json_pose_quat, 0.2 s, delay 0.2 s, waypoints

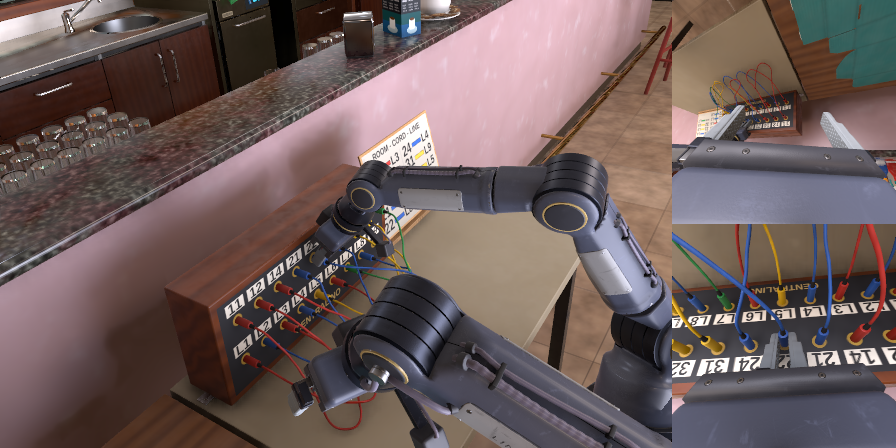R 630 -34 174, 56 -1 -83, 0 100 -1, 12. L 311 332 327, 53 -28 -80, 47 88 0, 110. Base. Camera 3 719 832, 53 -68 -51, -81 -57 -8
{"right": {"position": [0.630, -0.034, 0.174], "rotation": [0.294, 0.000, 0.956, -0.003], "gripper": 0.012}, "left": {"position": [0.311, 0.332, 0.327], "rotation": [0.308, 0.227, 0.921, -0.078], "gripper": 0.110}, "base": [0.000, 0.000, 0.000]}

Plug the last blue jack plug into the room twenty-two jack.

{"right": {"position": [0.635, -0.033, 0.176], "rotation": [0.298, 0.001, 0.955, -0.002], "gripper": 0.000}, "left": {"position": [0.312, 0.331, 0.326]}}
